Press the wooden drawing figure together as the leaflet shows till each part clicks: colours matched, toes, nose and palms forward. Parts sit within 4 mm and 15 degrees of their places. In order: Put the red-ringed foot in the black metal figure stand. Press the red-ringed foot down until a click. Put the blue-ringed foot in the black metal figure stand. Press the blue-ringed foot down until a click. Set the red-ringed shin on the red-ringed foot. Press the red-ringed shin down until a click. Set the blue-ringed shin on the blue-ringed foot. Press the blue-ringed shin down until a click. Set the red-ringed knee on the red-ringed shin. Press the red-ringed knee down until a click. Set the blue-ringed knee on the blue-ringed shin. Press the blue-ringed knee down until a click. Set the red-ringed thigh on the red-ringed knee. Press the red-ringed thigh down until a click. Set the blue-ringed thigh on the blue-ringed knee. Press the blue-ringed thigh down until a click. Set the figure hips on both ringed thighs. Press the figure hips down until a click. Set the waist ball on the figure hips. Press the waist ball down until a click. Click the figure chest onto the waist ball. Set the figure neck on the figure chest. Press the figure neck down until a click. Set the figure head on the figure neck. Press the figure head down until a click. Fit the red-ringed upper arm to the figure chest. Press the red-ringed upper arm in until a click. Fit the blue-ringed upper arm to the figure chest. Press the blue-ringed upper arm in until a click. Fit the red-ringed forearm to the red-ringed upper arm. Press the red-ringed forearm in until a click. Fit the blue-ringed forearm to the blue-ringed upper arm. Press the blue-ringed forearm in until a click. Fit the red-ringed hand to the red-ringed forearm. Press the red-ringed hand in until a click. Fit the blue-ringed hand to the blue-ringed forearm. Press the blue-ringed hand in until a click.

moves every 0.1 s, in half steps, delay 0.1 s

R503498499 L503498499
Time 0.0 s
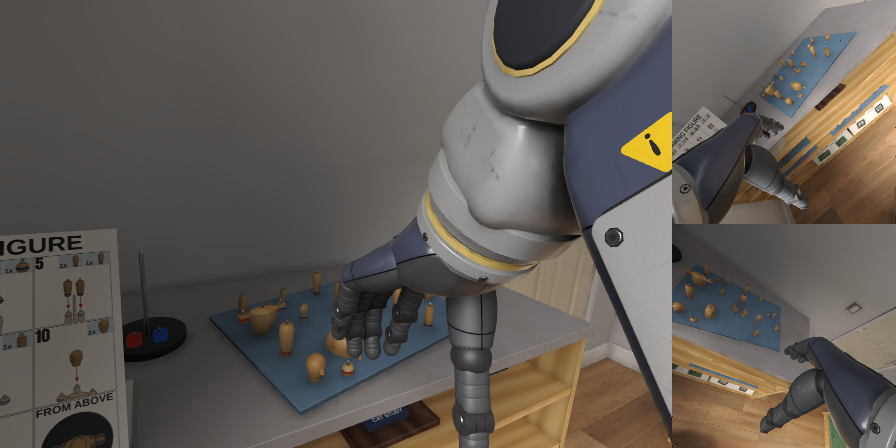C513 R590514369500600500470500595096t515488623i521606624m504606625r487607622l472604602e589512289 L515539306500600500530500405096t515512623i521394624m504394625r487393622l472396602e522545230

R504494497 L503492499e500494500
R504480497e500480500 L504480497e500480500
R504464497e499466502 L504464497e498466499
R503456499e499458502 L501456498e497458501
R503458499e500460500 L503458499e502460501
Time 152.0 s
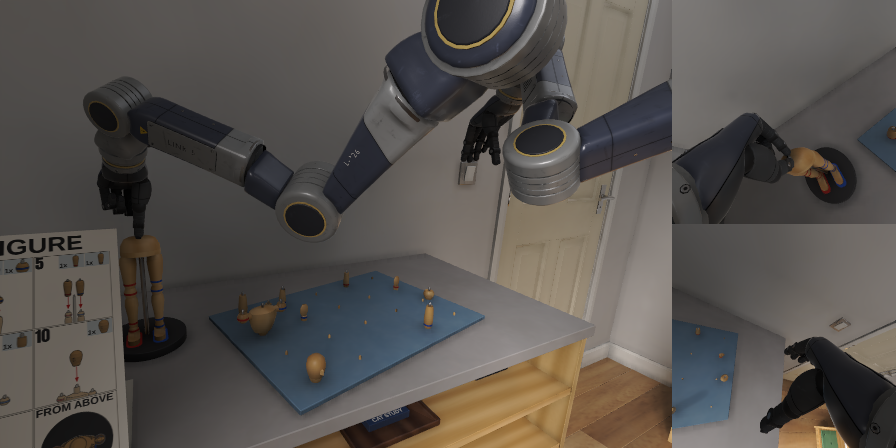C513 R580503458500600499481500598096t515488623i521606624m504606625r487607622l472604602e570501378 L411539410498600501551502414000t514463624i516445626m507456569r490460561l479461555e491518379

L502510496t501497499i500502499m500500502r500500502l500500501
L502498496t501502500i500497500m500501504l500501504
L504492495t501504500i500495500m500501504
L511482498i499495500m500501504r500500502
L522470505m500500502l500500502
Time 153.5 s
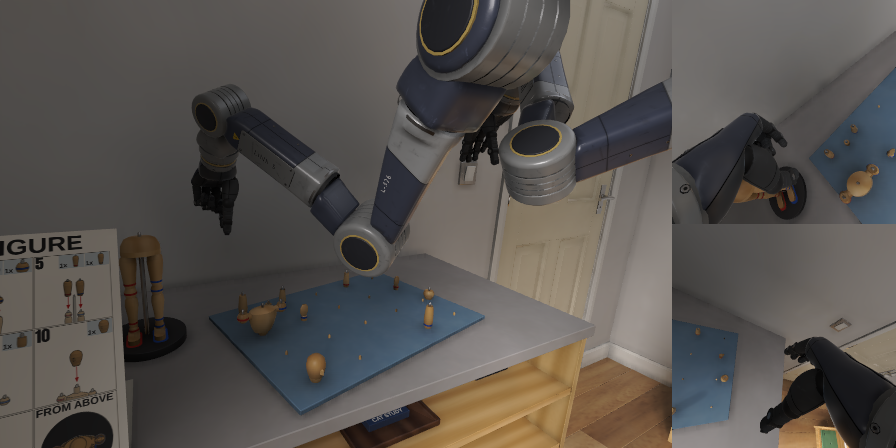C513 R579503458500600499481501598096t515488623i521606624m504606625r487607622l472604602e570501378 L448539424500600500541500409023t515480624i515427626m507456574r491460566l478461560e514531380

L601522536502512499500
L601522536501512497500
L601524536500512500500
L601524536500514500500
L602526535500514500500
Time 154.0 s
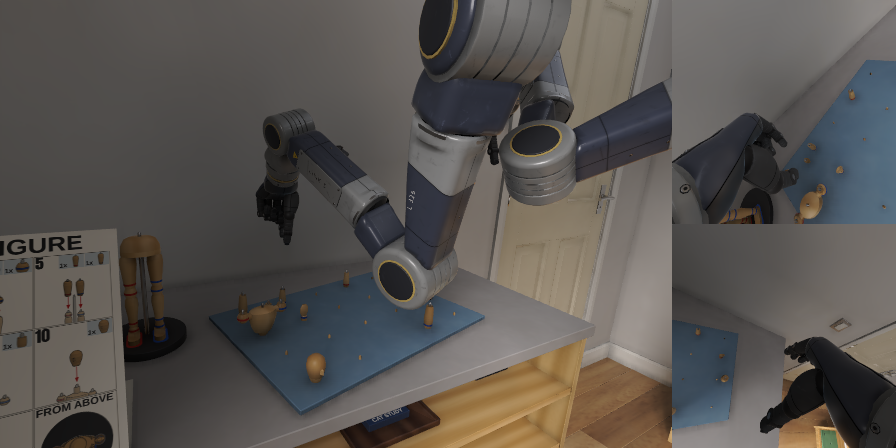C513 R579503458500600499481501598096t515488623i521606624m504606625r487607622l472604602e570501378 L476546435500600500530500404023t515480624i515427626m507456574r491460566l478461560e528538370

L601526536500512500500
L601526536500512500500
L601528536502514499500
L601528536502514499500
L600528534500512500500
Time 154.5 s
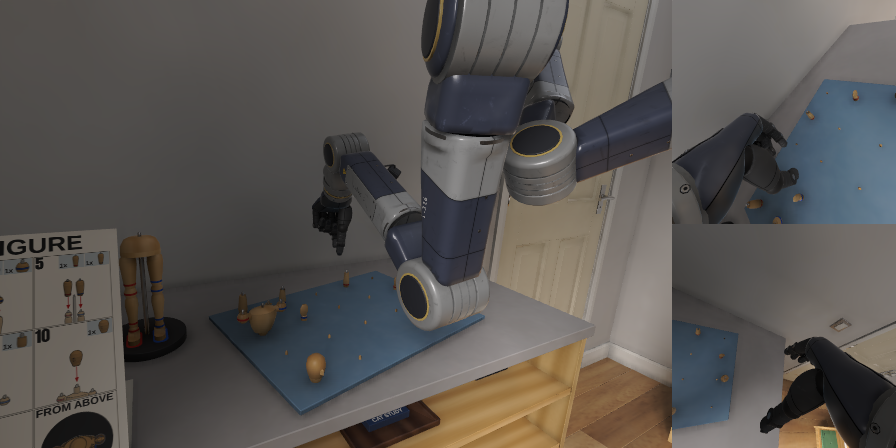C513 R579503458500600499481501598096t515488623i521606624m504606625r487607622l472604602e570501378 L507555447500600500516500401023t515480624i515427626m507456574r491460566l478461560e535542359

L600528534500512500500
L600530534500512500500
L598530535500512500500e519496507
L598530535502512499500
L594532533502512499500
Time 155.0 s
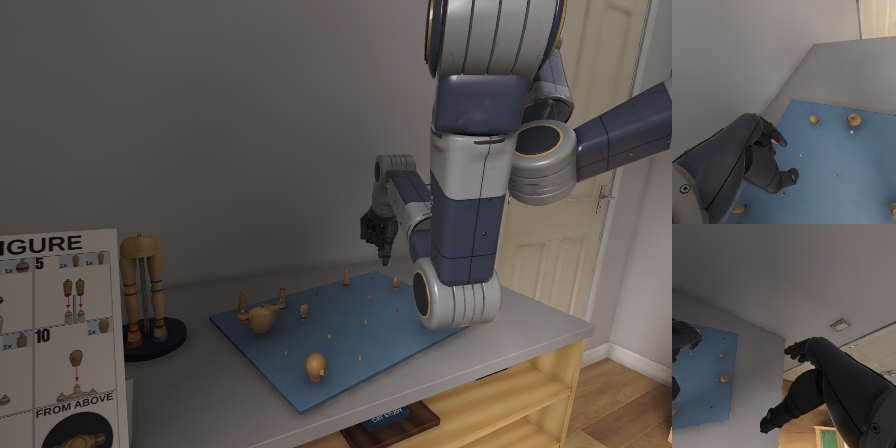C513 R579503458500600499481501598096t515488623i521606624m504606625r487607622l472604602e570501378 L534564457500600500504500400023t515480624i515427626m507456574r491460566l478461560e539542359

L588530530500510500500
L578528526500508500500
L570526524502506499500
L559526519502506499500
L550524516
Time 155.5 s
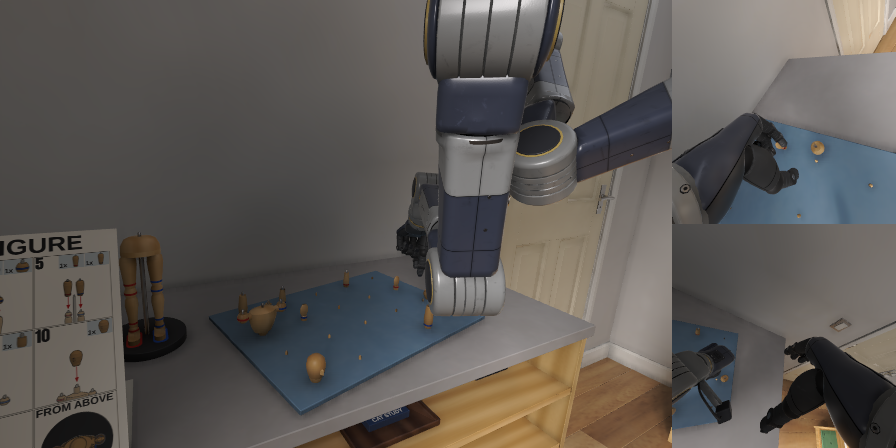C513 R579503458500600499481501598096t515488623i521606624m504606625r487607622l472604602e570501378 L554571464500600499497499400023t515480624i515427626m507456574r491460566l478461560e542540363

L541524512
L529522508
L517516504
L507506500
L502500499
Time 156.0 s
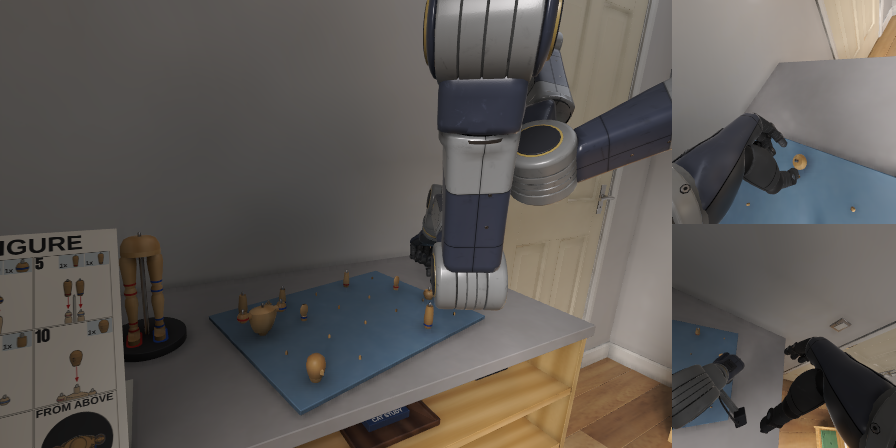C513 R580503458500600499481501598096t515488623i521606624m504606625r487607622l472604602e570501378 L562577467500600500496500400023t515480624i515427626m507456574r491460566l478461560e545539365

L501498497500502500500
hold
hold
L498520497
L495540496
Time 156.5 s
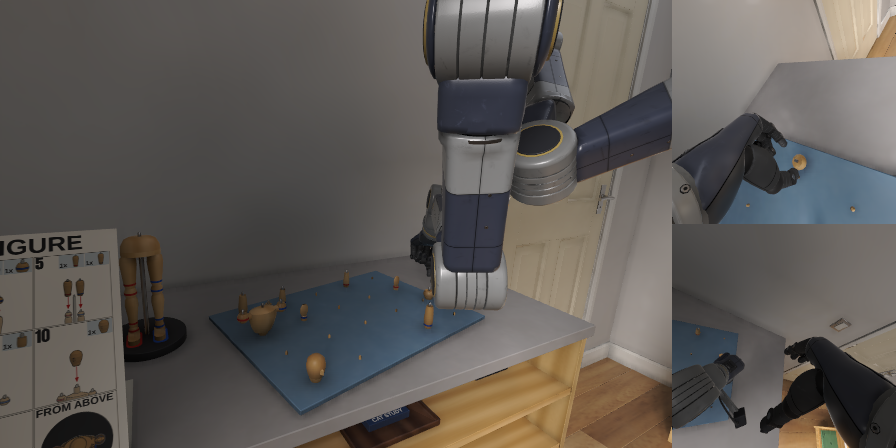C513 R580503458500600499481501598096t515488623i521606624m504606625r487607622l472604602e570501378 L562579467500600500495500400023t515480624i515427626m507456574r491460566l478461560e544539365

L498544497
L501538497
L502526499
L502514499
hold
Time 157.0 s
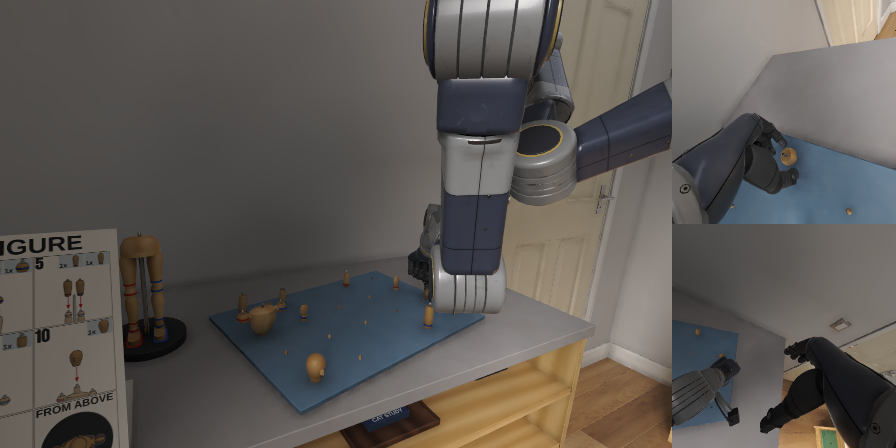C513 R579503458500600499481501598096t515488623i521606624m504606625r487607622l472604602e570501378 L561588466500600499495499400023t515480624i515427626m507456574r491460566l478461560e544540364

L501500497
Lt500495500i500505500
hold
Lt500495500i500505500
Lt500496500i500506500
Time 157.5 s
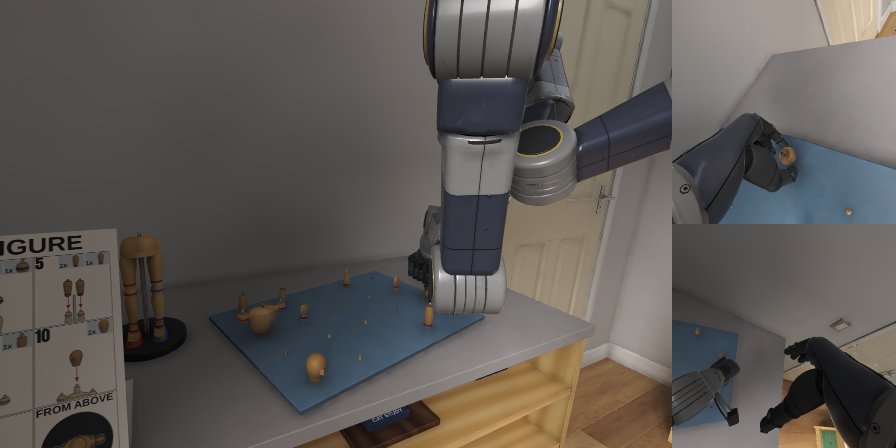C513 R579503458500600499481501598096t515488623i521606624m504606625r487607622l472604602e570501378 L561588466500600500495500400016t515475624i516432626m507456574r491460566l478461560e543540364

Lt500496500
Lt500501500i500502500
Lt500496499i500505498m500500499l501500499
Lt500491498i501509497m500500497r499500497l501500497
Lt501488497i502511497
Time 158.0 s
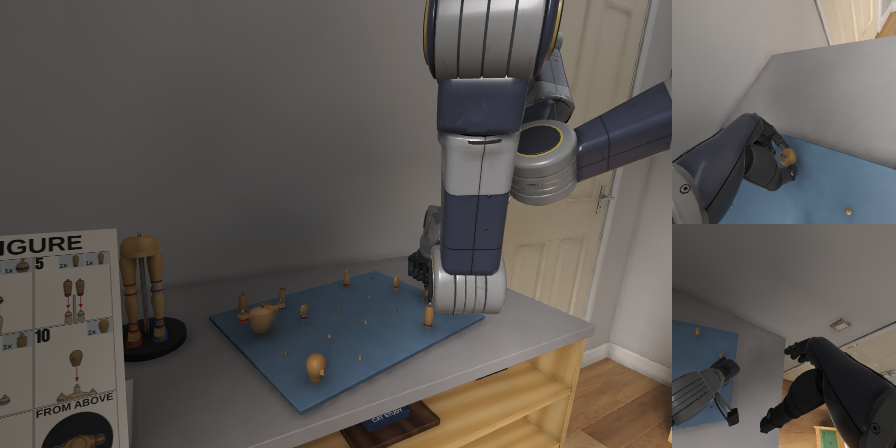C513 R579503458500600499481501598096t515488623i521606624m504606625r487607622l472604602e570501378 L561588466500600500495500400013t515474624i515436625m507456573r490460565l479461559e543540364

Lt501488497m500500497r500500497l501500497
Lt501488497i501510497m500500497r500500497l501500497
Lm500500497
Li501511497m500500497r500500497l500500498
Lm500500497r500499497l500500498
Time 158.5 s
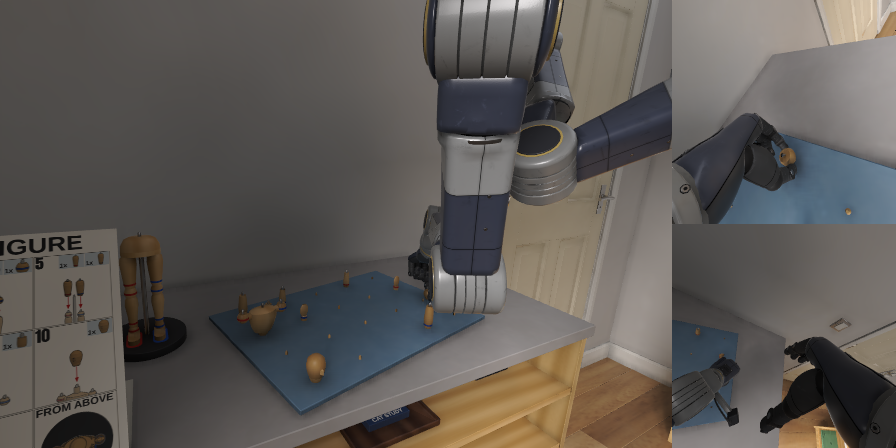C513 R579503458500600499481501598096t515488623i521606624m504606625r487607622l472604602e570501378 L561588466500600500495500400012t515473624i515436625m507456568r490460560l479461555e543540364

hold
L499498498m500500497r500499498l500499498
hold
L499500498m500500497r500499498
hold
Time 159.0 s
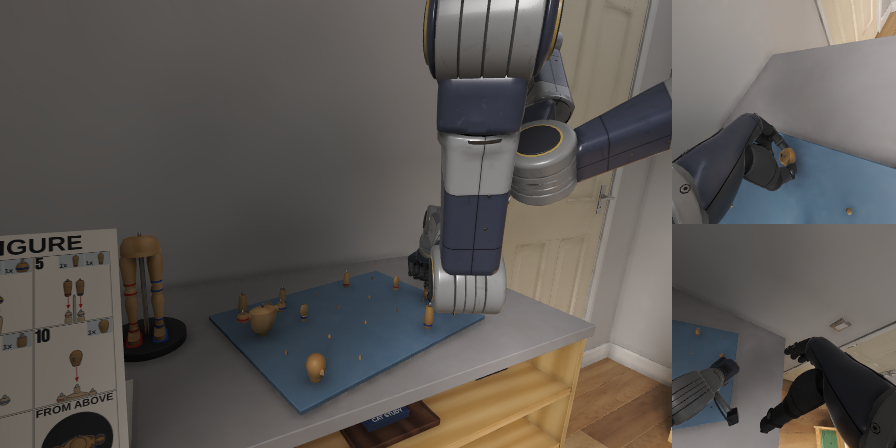C513 R579503458500600499481501598096t515488623i521606624m504606625r487607622l472604602e570501378 L561588466500600500495500400012t515473624i515436625m507456564r490459557l479460552e543540364

Lm500499498r499499499l500499499
hold
L502490499t500492498i501508498r499498499l500499499
L501478497t500493499i501507499r500499500
L491468494t500495499i501506499m500500501l500500501
L476466489i500505499m500501502r500501502
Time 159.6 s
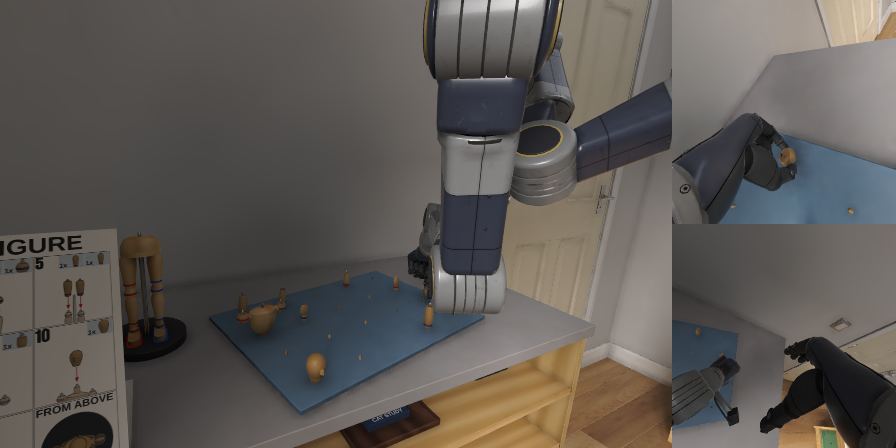C513 R580503458500600499481501598096t515488623i521606624m504606625r487607622l472604602e570501378 L561585466500600500495500400013t515473624i515435626m507455562r490457556l478459551e543540364

L462466484t500496499m500501503r500501502l501501502
L451468479i500504499m499501503r500501502l501501502
L442466475t500496499m499500503r500500502
L431464473t500497499m500500503r500500502l501500502
L421462469i501504499
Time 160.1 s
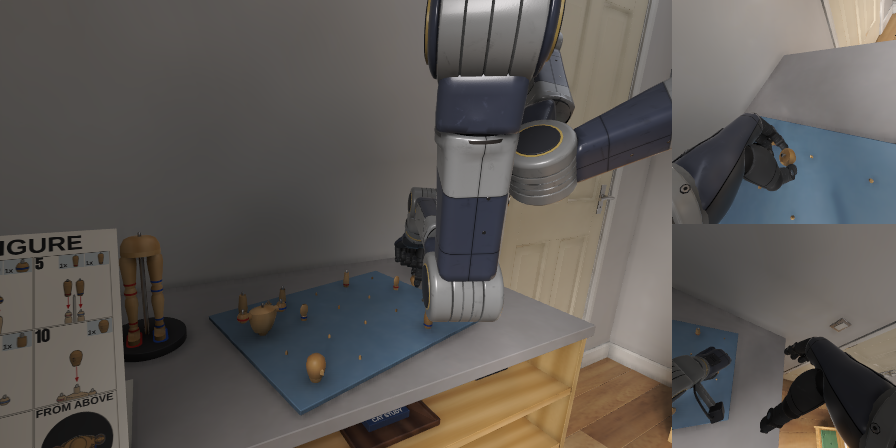C513 R579503458500600499481501598096t515488623i521606624m504606625r487607622l472604602e570501378 L547576461500600500495500400013t515474624i515435626m506456566r490458559l478460554e539542359

L415460466m500500502r500501502
L411460464
L410460462i500503500l500500501
L408460464m500500501
L408462464i500503499
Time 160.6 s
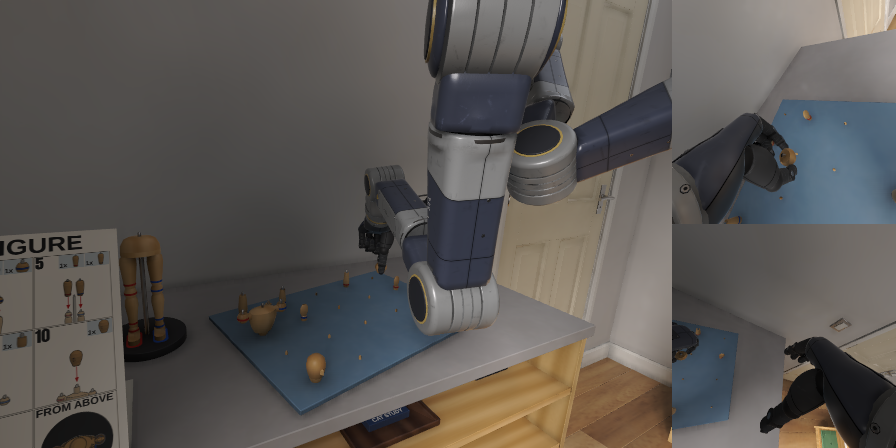C513 R579503458500600499481501598096t515488623i521606624m504606625r487607622l472604602e570501378 L523565452500600500495500400013t515474624i515435626m506456569r490459561l479460555e536543357

L408462464498500501500
L408462464t500497500e491492534
L408464464497500499500
L408464464
L406464465
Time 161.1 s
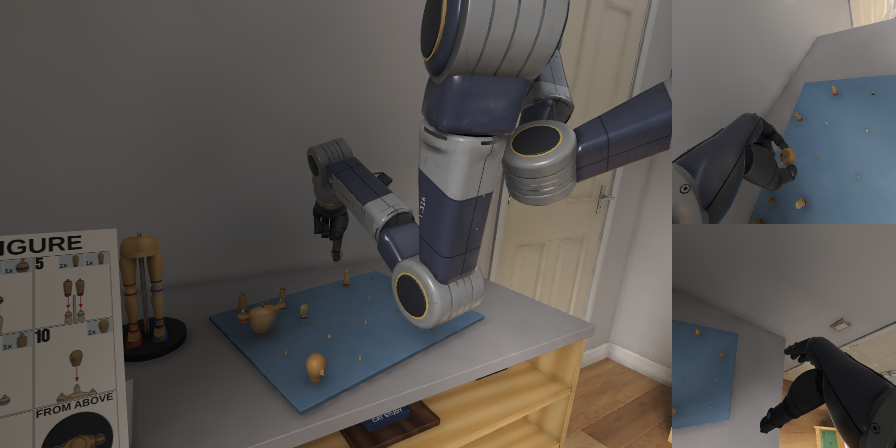C513 R579503458500600499481501598096t515488623i521606624m504606625r487607622l472604602e570501378 L496555442501600499495499400013t515474624i515435625m506456569r490459561l478460556e531540365

L407466462
L407466462
L408466464498498501500
L407466462
L407466462498500501500
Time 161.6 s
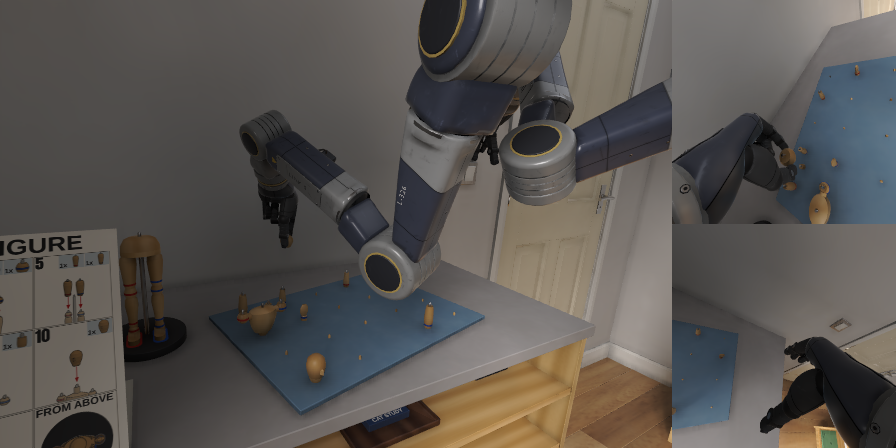C513 R579503458500600499481501598096t515488623i521606624m504606625r487607622l472604602e570501378 L469546432501600498496498400013t515474624i515435625m506456569r490459561l478460556e518534376

L407466462
L407468462
L407470462
L408470464
L411472464498500501500e431448506
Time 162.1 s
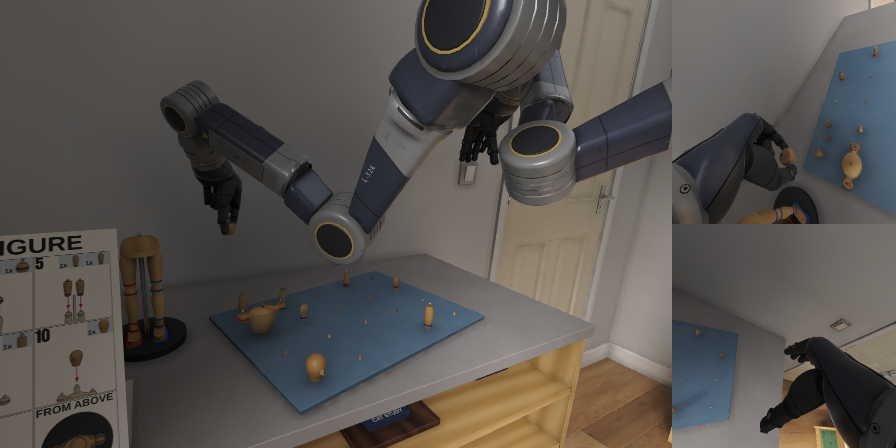C513 R579503458500600499481501598096t515488623i521606624m504606625r487607622l472604602e570501378 L445538423501600498496498400013t515474624i515435625m506456569r490459561l478460556e502525380

L418474467
L427478471
L434482471
L441486474
L450490477
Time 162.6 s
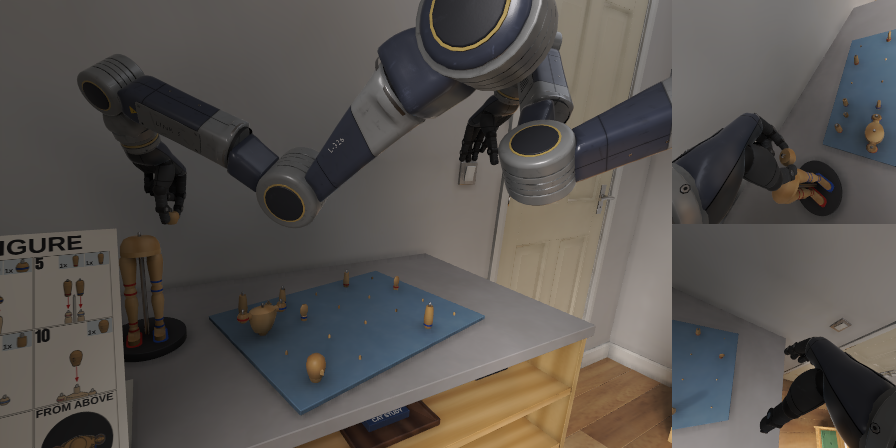C513 R579503458500600499481501598096t515488623i521606624m504606625r487607622l472604602e570501378 L420532413501600497495497400013t515474624i515435625m506456569r490459561l478460556e482510378

L460494482
L470502486
L482504490
L494500494
L502498499
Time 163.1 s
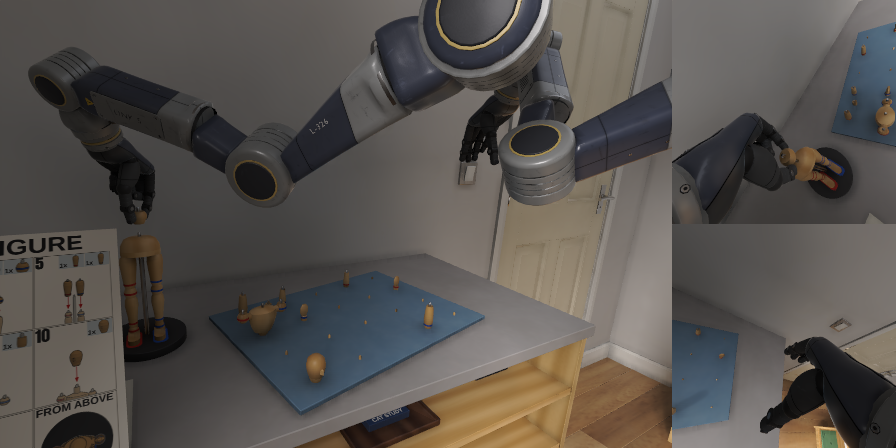C513 R579503458500600499481501598096t515488623i521606624m504606625r487607622l472604602e570501378 L411532410501600497495497400013t515474624i515435625m506456569r490459561l478460556e476505375

hold
hold
hold
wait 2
L506496498
hold
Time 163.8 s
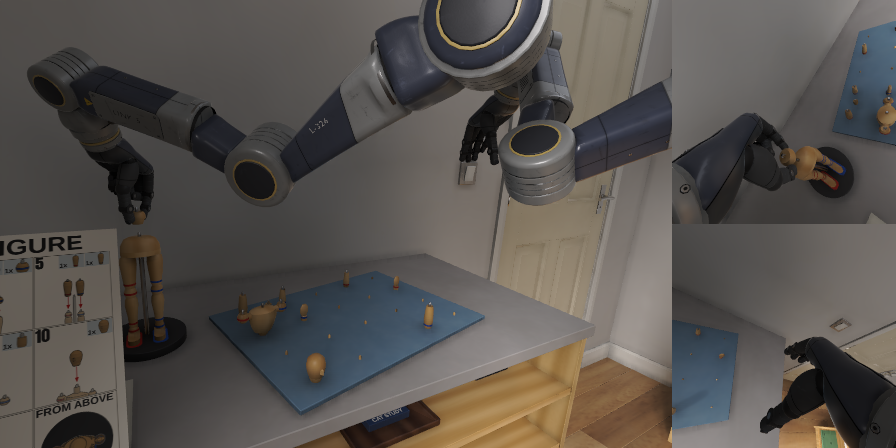C513 R579503458500600499481501598096t515488623i521606624m504606625r487607622l472604602e570501378 L411532410500600497496497400013t515474624i515435625m506456569r490459561l478460556e476505375

L503498498
hold
Lt501494499i501504499
Lt501490498i501508498m500500499r500500499l500500499
Lt501488497i501511497m500500497r500499498l500500498
Lr500500497
